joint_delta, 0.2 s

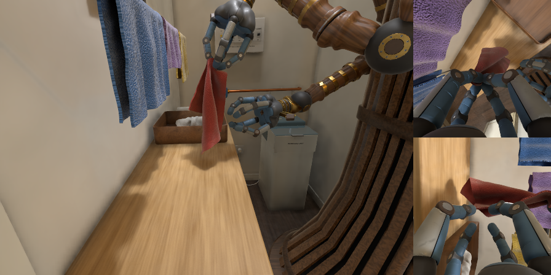R joints 3 -36 -9 97 140 -26 -106, 450 -74 991, 93 36 -12, 33 -63 70, 43, tips 0 -31 179, 32 0 179, 0 32 179, -32 0 179. L joints -48 8 2 120 -30 -115 116, 515 -30 1179, 43 21 -88, -2 -97 -24, 5, tips 0 13 176, 12 4 175, 1 -12 175, -10 -1 174. Torso joints 667. Base. Camera 534 632 1202, 3 -93 -36, -100 -2 -3

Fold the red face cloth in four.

R519507482495507510487499t500500500i500500500m500500500r501500500 L500501500500500500500495t500493496i490497494m499511494r508500495 B500500500
